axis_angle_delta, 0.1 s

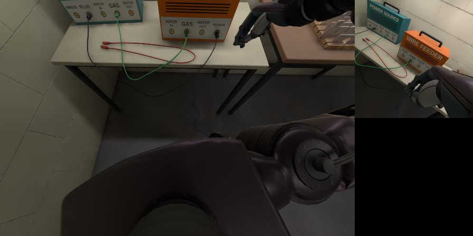R 348 -278 1102, 6 27 -96, 98 -22 0, 0, tips 14 44 100, 24 43 105, 5 37 102, -8 34 50, -18 34 46. Base. Head -17 69. Camera 102 -19 1332, 35 -11 -93, -30 -96 0

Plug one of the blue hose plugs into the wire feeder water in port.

position: 0.0 -0.1 0.0; rotation: 0.04 0.99 -0.15 0.1; thumb: -0.5 -0.7 0.2; index: 0.0 0.0 0.0; middle: 0.0 0.4 0.2; ring: 0.0 0.0 0.0; little: 0.0 0.0 0.0
base: -5.4 1.8 0.0
